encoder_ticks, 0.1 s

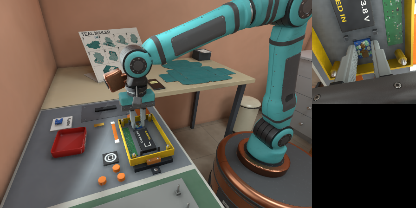R joints -36 13 98 0 69 87, 633 421 32, 0 0 -100, 77 63 0, 23. Base. Camera 415 875 395, 28 -83 -49, -94 -33 2
1635,2196,3158,2048,2838,3039,23,0,0,2048

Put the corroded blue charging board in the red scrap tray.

1635,2195,3124,2048,2872,3038,0,0,0,2048
